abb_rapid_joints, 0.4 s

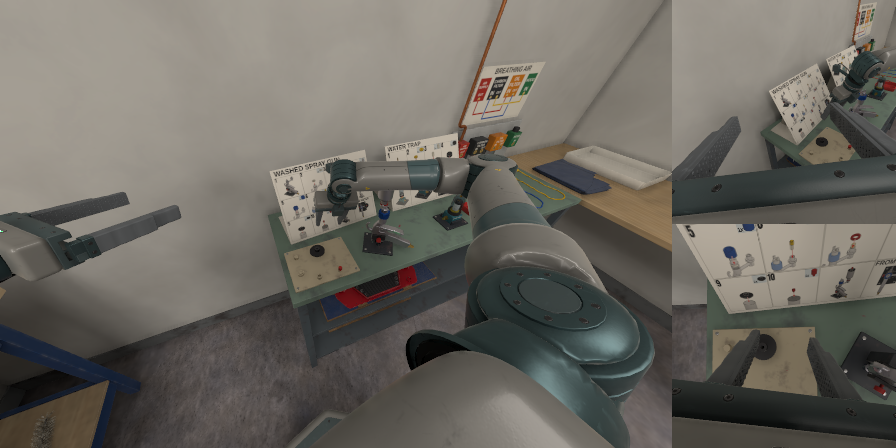R joints 70 64 -79 116 -122 77 79, 614 -388 146, 39 -7 -92, -40 -91 -10, 68. L joints 46 25 -18 132 -115 77 12, 582 36 436, 50 -82 -28, -84 -53 6, 128. Torso joints 746. Camera 122 -51 689, 58 -44 -68, -60 -80 0
T_ROB_R: MoveAbsJ [70.2,64.3,-79.2,116.2,-121.8,76.5,79.3], vmax, fine, tool0;
T_ROB_R: g_MoveTo 68.4;
T_ROB_L: MoveAbsJ [45.9,24.8,-18.0,131.9,-115.2,77.1,11.8], vmax, fine, tool0;
T_ROB_L: g_MoveTo 128.0;
Set_torso [746.3];

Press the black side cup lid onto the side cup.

T_ROB_R: MoveAbsJ [63.6,57.5,-85.5,115.4,-139.0,70.6,76.3], vmax, fine, tool0;
T_ROB_L: MoveAbsJ [45.9,24.7,-18.0,132.0,-115.1,77.1,11.9], vmax, fine, tool0;
